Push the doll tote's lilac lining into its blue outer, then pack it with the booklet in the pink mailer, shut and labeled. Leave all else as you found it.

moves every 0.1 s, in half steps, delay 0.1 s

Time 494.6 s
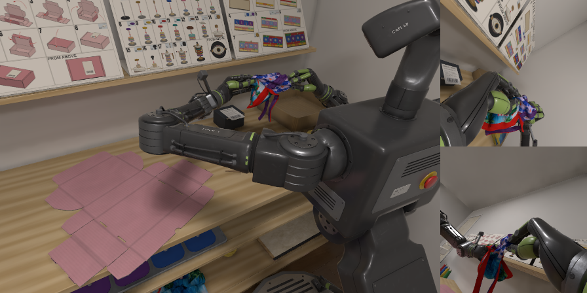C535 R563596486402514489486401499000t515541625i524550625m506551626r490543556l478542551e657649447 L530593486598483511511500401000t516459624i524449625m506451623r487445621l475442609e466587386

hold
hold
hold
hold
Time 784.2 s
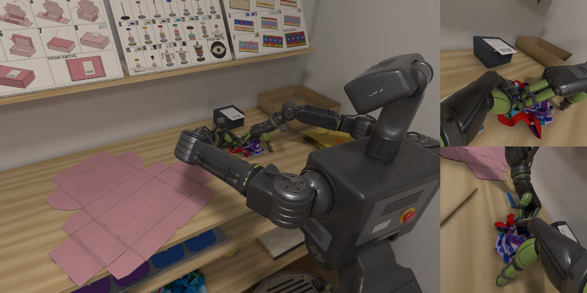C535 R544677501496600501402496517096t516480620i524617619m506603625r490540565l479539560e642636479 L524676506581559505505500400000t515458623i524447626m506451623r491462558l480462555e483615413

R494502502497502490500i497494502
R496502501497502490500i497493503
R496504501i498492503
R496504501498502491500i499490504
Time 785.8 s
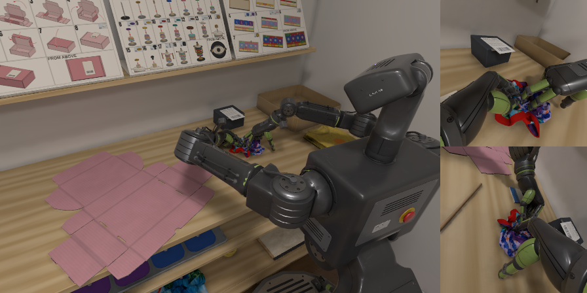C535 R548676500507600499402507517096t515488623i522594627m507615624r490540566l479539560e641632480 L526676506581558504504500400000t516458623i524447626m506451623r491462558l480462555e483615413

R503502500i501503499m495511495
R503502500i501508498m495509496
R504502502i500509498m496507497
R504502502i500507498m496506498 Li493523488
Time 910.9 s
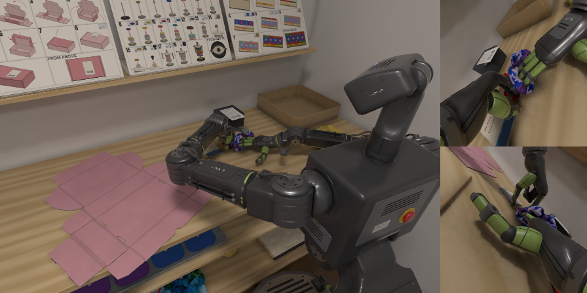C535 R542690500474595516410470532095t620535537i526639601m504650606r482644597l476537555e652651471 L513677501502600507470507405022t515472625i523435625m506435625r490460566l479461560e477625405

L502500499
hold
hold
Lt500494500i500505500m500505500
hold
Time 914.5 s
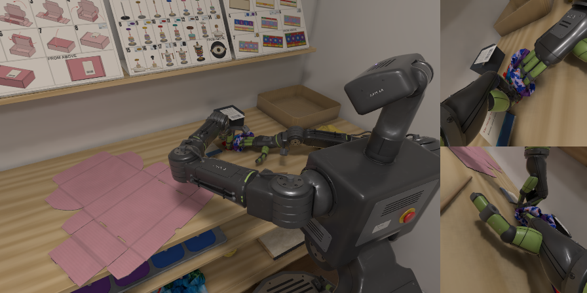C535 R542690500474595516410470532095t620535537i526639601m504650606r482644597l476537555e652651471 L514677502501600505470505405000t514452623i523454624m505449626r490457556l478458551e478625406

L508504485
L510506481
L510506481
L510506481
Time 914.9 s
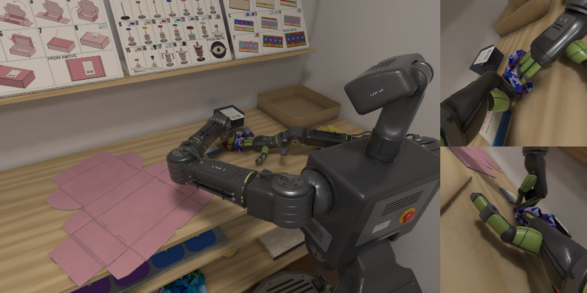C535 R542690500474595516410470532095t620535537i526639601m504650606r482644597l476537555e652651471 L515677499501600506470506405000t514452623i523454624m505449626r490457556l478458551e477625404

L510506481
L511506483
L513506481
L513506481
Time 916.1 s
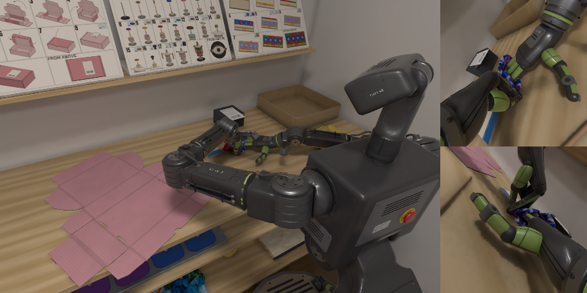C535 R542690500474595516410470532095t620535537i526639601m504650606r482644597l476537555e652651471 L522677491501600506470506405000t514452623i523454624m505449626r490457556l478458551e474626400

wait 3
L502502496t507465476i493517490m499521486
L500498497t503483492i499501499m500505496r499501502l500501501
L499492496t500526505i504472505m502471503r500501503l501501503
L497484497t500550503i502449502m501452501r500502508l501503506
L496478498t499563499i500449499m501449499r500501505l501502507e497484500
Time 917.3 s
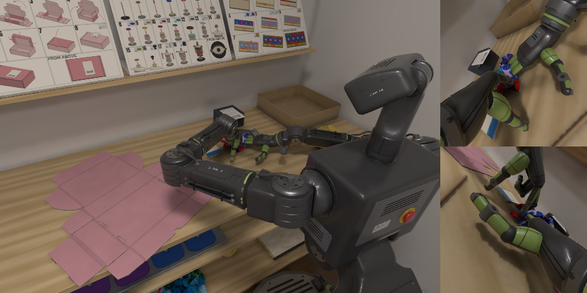C535 R543689501473595517411469534096t620535537i517642598m503650606r482644597l476537555e652651471 L520674490501600503470503405096t515512623i524400626m505397625r490459564l479461559e473622400

Ri508498504 L502462512503502497500i498485494m501482495
L502462514i499484494r500501501
L503464516500500497500i501482493m501503502r500501501
Ri503500500 L499472511496500498500i502500500m500512504
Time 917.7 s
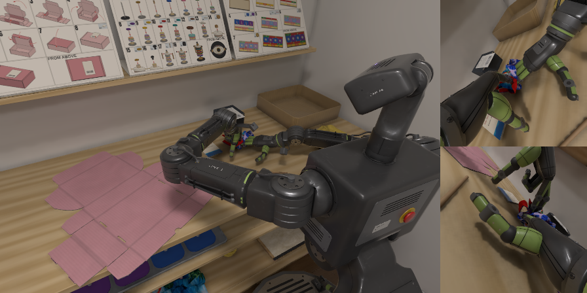C535 R542690500473595516411469533095t620535537i523640601m504650606r482644597l476537555e652652471 L520668492502600504469504405096t515512623i521389622m506379620r490459565l478461559e474620400

Ri502501499 L498472510i502508503m500513504
L498470510499500498500i501508504
L498470510497500497500
Ri500501499 L498472510496500498500
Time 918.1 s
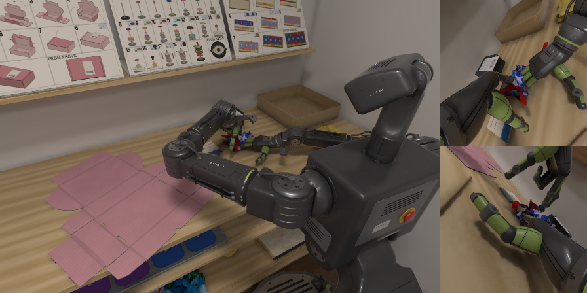C535 R542690500474595516410470532096t620535537i526641600m504650606r482644597l476537555e652651471 L519662494503600501470502405096t515513623i523394624m506392625r490460566l479461559e475618403

L499474511496500498500
L502476514496500498500
L504482517496500498500
L508488519494500500500
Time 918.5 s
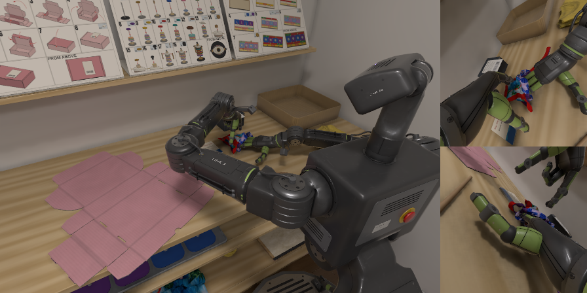C535 R542690500474595516410470532096t620535537i526642600m504650606r482644597l476537555e652651471 L519657497505600498470500405096t515513623i523394624m506393625r490460566l479461559e477615406

L511492522493500498500
L512494524493502498500
L512494524494502500500
L512494524494500500500
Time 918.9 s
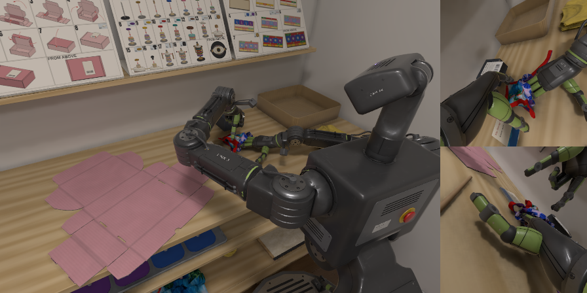C535 R542690500474595516410470532096t620535537i526642600m504650606r482644597l476537555e652651471 L521656502506600493469495405096t515513623i523394624m506393625r490460566l479461559e482614412

L512494524493500498500
L512494524493500498500
L513494525493500498500
L512494524494500500500
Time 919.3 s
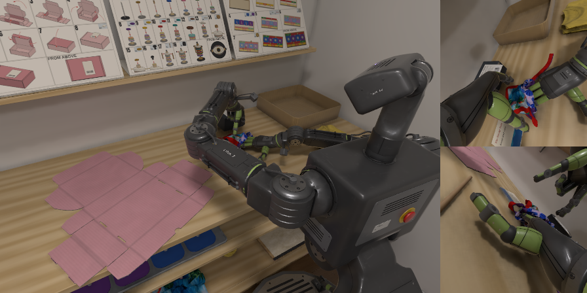C535 R542690500474595516410470532096t620535537i526642600m504650606r482644597l476537555e652651471 L524655508508599487468490406096t515513623i523394624m506393625r490460566l479461559e492613421

L510494521494500500500
L507494515496500498500
L506496508
L504498502500500500500
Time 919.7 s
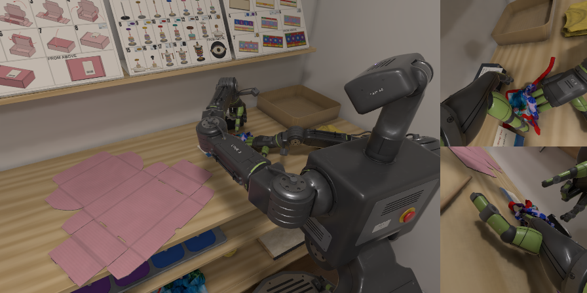C535 R542690500474595516410470532096t620535537i526642600m504650606r482644597l476537555e652651471 L526654513509598483468486406096t515513623i523394624m506393625r490460566l479461559e498612425

hold
L499496498
hold
L500498497i499492496m498490498r500504503l502502503
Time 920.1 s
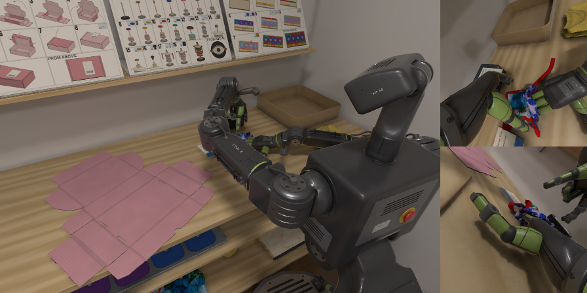C535 R542690500474595516410470532096t620535537i526642600m504650606r482644597l476537555e652651471 L526654513509598483468486406096t515513623i523394624m506393625r490460566l479461559e498612426

Li499488494m498488498r500500508l501499507
Lm498489498r499498510l500498508
Lm499494499r498497510l498498509
Lr498496510l498497509
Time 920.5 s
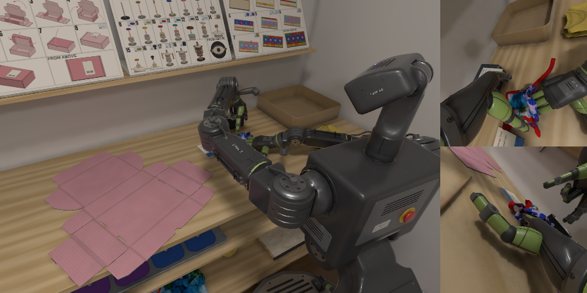C535 R542690500474595516410470532096t620535537i526642600m504650606r482644597l476537555e652651471 L526654513509598483468486406096t515513623i522382618m504381623r490460575l479460567e498612426

Lr499495510l498496509
Lr500494510l499495508
Lr500493510l500494508
Lr500492509l500493508
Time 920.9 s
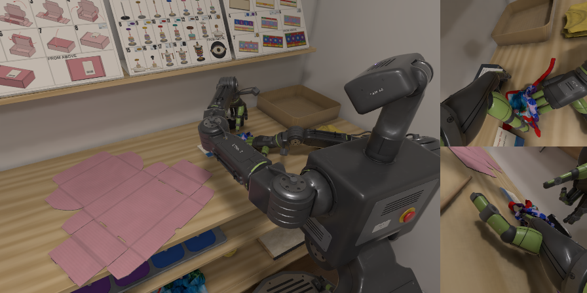C535 R542690500474595516410470532096t620535537i526642600m504650606r482644597l476537555e652651471 L526654513509598483468486406096t515513623i522382618m504379623r488455587l477457577e498612426

Lr500491509l500492507
Lr500490508l500491507
Lr500489508l499491506
Lr500488507l499490506
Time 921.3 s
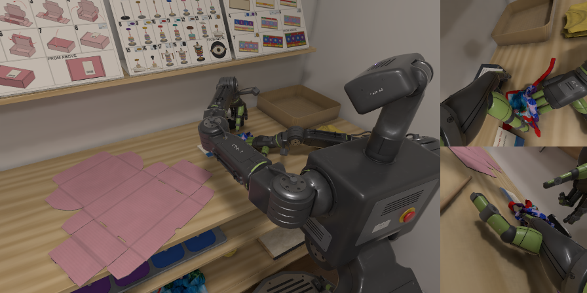C535 R542690500474595516410470532096t620535537i526642600m504650606r482644597l476537555e652651471 L526654513509598483468486406096t515513623i522382618m504379623r488444599l476447587e498612426

Lr499487506l499489505
Lr499486505l499489504
L500498497r499486504l498488503
L499500496503500500500r500485503l498488502
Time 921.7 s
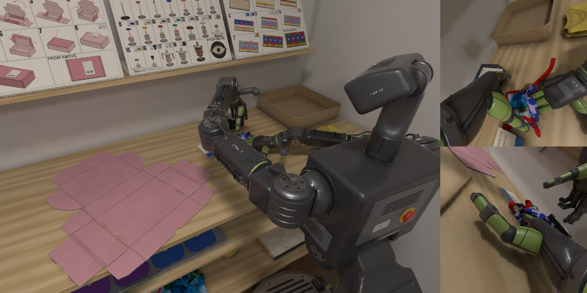C535 R542690500474595516410470532096t620535537i526642600m504650606r482644597l476537555e652651471 L526654513509598483468486406096t515513623i522382618m504379623r488427608l475433595e498612426

L498500494r499485502l498487501
L499500493503502500500r499487501l498488500
L500500494503502500500r499490501l498491500e492498496
L500500494503500500500r500493502l499493501e492500494
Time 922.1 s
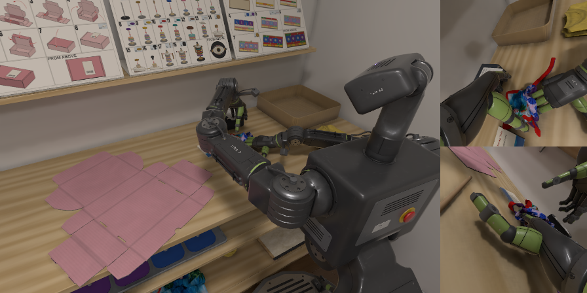C535 R542690500474595516410470532096t620535537i526642600m504650606r482644597l476537555e652651471 L526654512509598484468488406096t515512623i522382618m504379623r487408611l472417597e496612424

L500500494504500499500r500495502l499495501e489502493
L500502494504502499500r500495502l499496501
L500500494503502500500r500494501l499496501
L498502494503500500500r500494501l499496501
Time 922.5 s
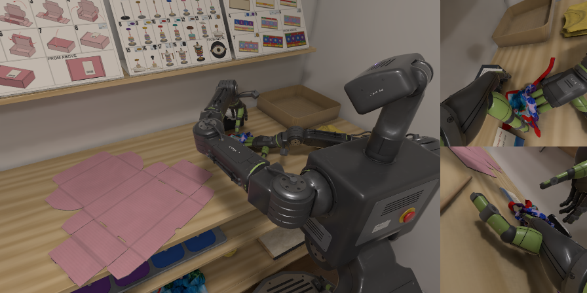C535 R542690500474595516410470532096t620535537i526642600m504650606r482644597l476537555e652651471 L526655512509599487467491406096t515513623i522382618m504379623r486400614l471409598e494612423

L498500494504500502500r500494501l500495500
L500500494r500495501l500495500
L500500494504502499500r500494500l499495500
L499502493r500494500l499496500
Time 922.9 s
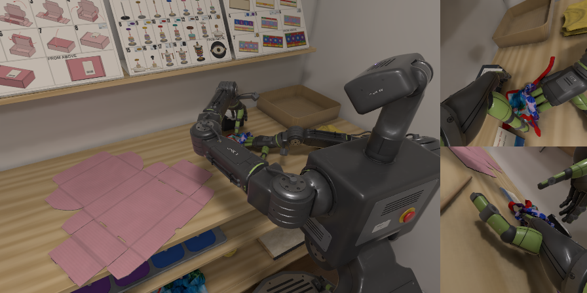C535 R542690500474595516410470532096t620535537i526642600m504650606r482644597l476537555e652651471 L526656511508599489466493406096t515513623i522382618m504379623r486391615l470402599e492613421

L499502493503500500500r499494500l499495500
L500500494504500502500r499494499l499495499
L499500496r499494499l499495499
L500500494504502499500r500494499l499495498
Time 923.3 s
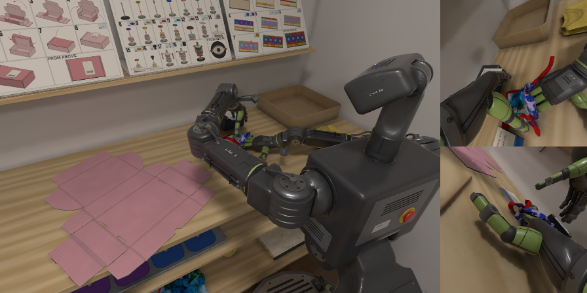C535 R542690500474595516410470532096t620535537i526642600m504650606r482644597l476537555e652651471 L525656510508599492466495406096t515513623i522382618m504379623r485382614l468395598e490614420

L500502494r500495499l499495498
L500500494503500500500r500494498l499495498
L500500494503500500500r500494498l499496498
L499500496504502499500r500494498l499496498
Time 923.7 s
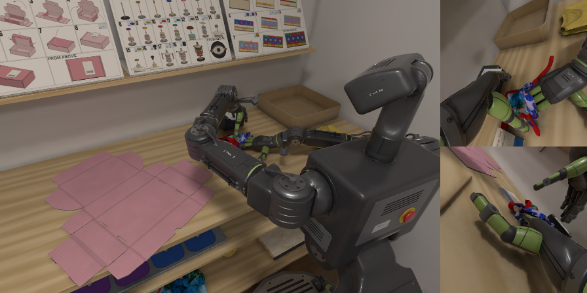C535 R542690500474595516410470532096t620535537i526642600m504650606r482644597l476537555e652651471 L525657510508600494465497406096t515513623i522382618m504379623r485376613l467389596e489615418

L499500496r500496498l499496498
L499500496503500500500l499496498
Ll499496497
hold
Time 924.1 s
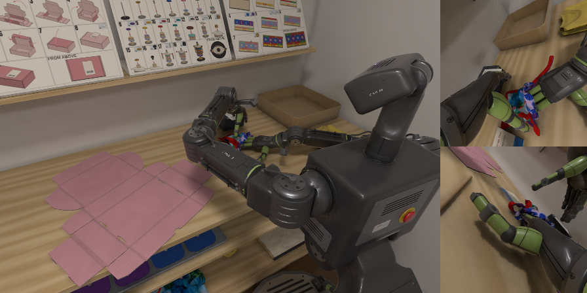C535 R542690500474595516410470532096t620535537i526642600m504650606r482644597l476537555e652651471 L525657509508600497465500406096t515513623i522382618m504379623r485369610l465384593e487616417

hold
L502502496
L502508496
L499518496498498501500
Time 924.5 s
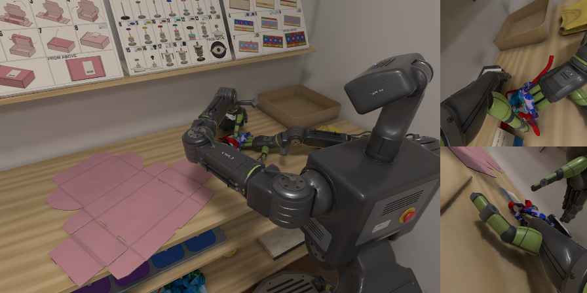C535 R542690500474595516410470532096t620535537i526642600m504650606r482644597l476537555e652651471 L525659509508600497465500406096t515513623i522382618m504379623r485369610l465381591e487616417

L499524496
L500526494498498504500
L499528496498498504500
L502528496498498501500
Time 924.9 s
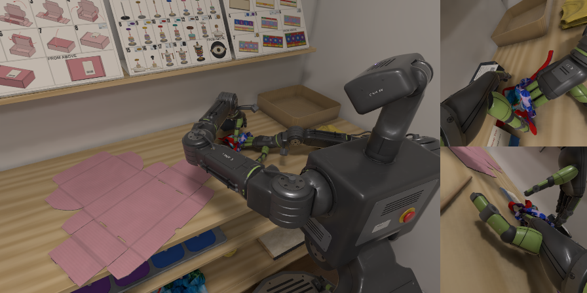C535 R542690500474595516410470532096t620535537i526642600m504650606r482644597l476537555e652651471 L525665508506600495466498406096t515513623i522382618m504379623r485369610l465381591e487619417

L502526496498498501500
L500516497
L500510497
L500504497
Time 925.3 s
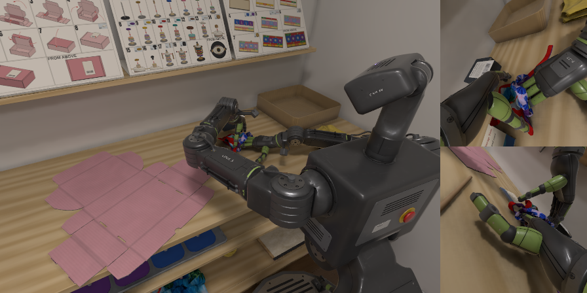C535 R542690500474595516410470532096t620535537i526642600m504650606r482644597l476537555e652651471 L525669508506600495467497406096t515513623i522382618m504379623r485369610l465381591e487621417

hold
L500498497
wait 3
L500500497500498503500
L500504497
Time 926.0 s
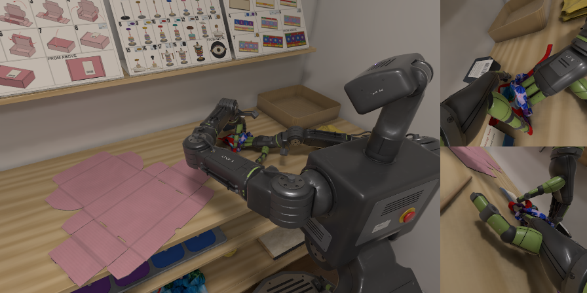C535 R542690500474595516410470532096t620535537i526642600m504650606r482644597l476537555e652651471 L525670508505600495467497406096t515513623i522382618m504379623r485369610l465381591e487621417

L503510497503500503500
L503516497504500505500
L500518497505500506500e497502497
L500516497505500506500
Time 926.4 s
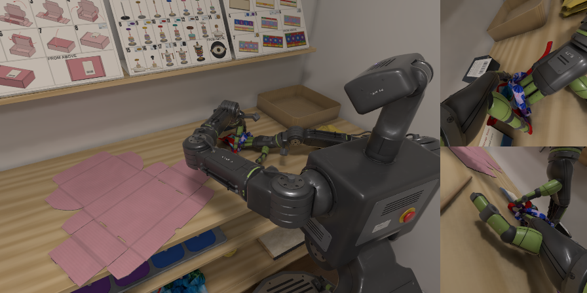C535 R542690500474595516410470532096t620535537i526642600m504650606r482644597l476537555e652651471 L525672507503600496468497405096t515513623i522382618m504379623r485369610l465381591e487622416

L502510496
L502506496501500502500
L502502499501500502500
L502500499
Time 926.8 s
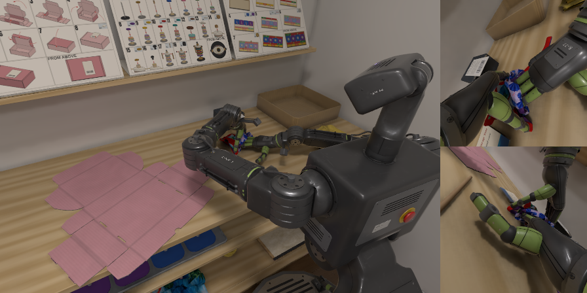C535 R542690500474595516410470532096t620535537i526642600m504650606r482644597l476537555e652651471 L525675507500600498468498405096t515513623i522382618m504379623r485369610l465381591e487622416

hold
hold
L499500498
L499502498501500502500
L500506497500500503500
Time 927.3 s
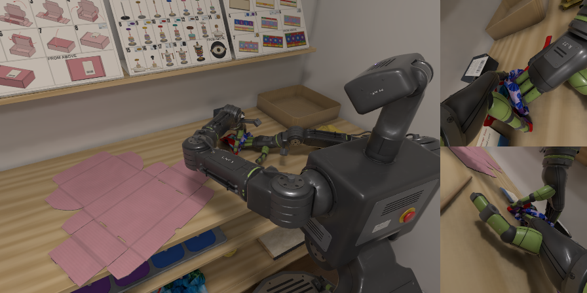C535 R542690500474595516410470532096t620535537i526642600m504650606r482644597l476537555e652651471 L525676507499600499468498405096t515513623i522382618m504379623r485369610l465381591e487623416

L502508496500500503500
L502510499501500504500
L502510499
L500508497501500502500
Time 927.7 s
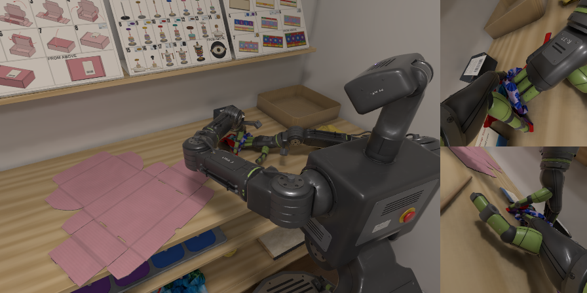C535 R542690500474595516410470532096t620535537i526642600m504650606r482644597l476537555e652651471 L525678507497600499468498405096t515513623i522382618m504379623r485369610l465381591e487623416

L500508497
hold
hold
hold
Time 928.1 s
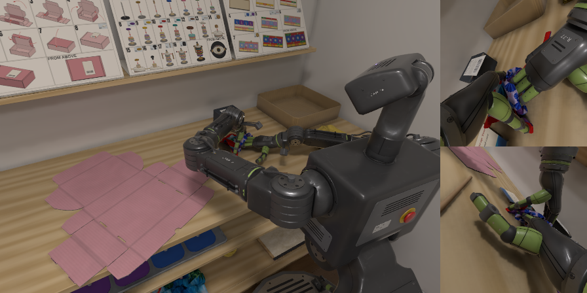C535 R542690500474595516410470532096t620535537i526642600m504650606r482644597l476537555e652651471 L525678507496600499468498405096t515514622i522382618m504378622r485369610l465381591e487623416

hold
R500496500
R498496501501500502500
R497494500
R496494501501500502500 L500508497500498500500
R496494501 L502508496
